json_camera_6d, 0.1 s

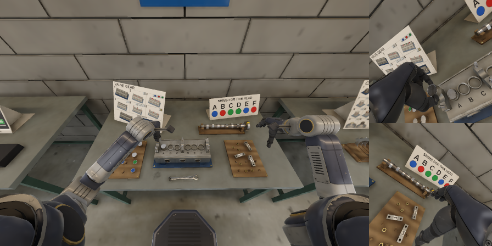R 390 58 606, 0 65 76, 0 -76 65, 96, tips 15 -12 123, 21 106 124, 4 106 125, -13 107 122, -28 104 102. L -140 72 653, 0 66 75, 2 75 -66, 14, tips 15 -26 124, 16 -66 125, 6 -45 63, -10 -43 56, -22 -42 51. Base. Head 0 49. Camera 742, 0 -66 -75
{"right": {"position": [0.390, 0.058, 0.606], "rotation": [-1.000, 0.000, 0.000, 0.000, -0.756, 0.655], "gripper": 0.096, "thumb": [0.015, -0.012, 0.123], "index": [0.021, 0.106, 0.124], "middle": [0.004, 0.106, 0.125], "ring": [-0.013, 0.107, 0.122], "little": [-0.028, 0.104, 0.102]}, "left": {"position": [-0.140, 0.072, 0.653], "rotation": [1.000, -0.011, 0.012, 0.016, 0.752, -0.659], "gripper": 0.014, "thumb": [0.015, -0.026, 0.124], "index": [0.016, -0.066, 0.125], "middle": [0.006, -0.045, 0.063], "ring": [-0.010, -0.043, 0.056], "little": [-0.022, -0.042, 0.051]}, "base": [0.000, 0.000, 0.000], "head": [0.001, 0.851]}

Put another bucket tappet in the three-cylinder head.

{"right": {"position": [0.390, 0.058, 0.606], "rotation": [-1.000, 0.000, 0.001, 0.000, -0.756, 0.654], "gripper": 0.096, "thumb": [0.015, -0.012, 0.123], "index": [0.021, 0.106, 0.124], "middle": [0.004, 0.106, 0.125], "ring": [-0.013, 0.107, 0.122], "little": [-0.028, 0.104, 0.102]}, "left": {"position": [-0.102, 0.088, 0.669], "rotation": [1.000, -0.011, 0.009, 0.014, 0.752, -0.660], "gripper": 0.000, "thumb": [0.016, -0.038, 0.121], "index": [0.017, -0.055, 0.122], "middle": [0.006, -0.045, 0.063], "ring": [-0.011, -0.043, 0.056], "little": [-0.022, -0.042, 0.051]}, "base": [0.000, 0.000, 0.000], "head": [0.001, 0.851]}
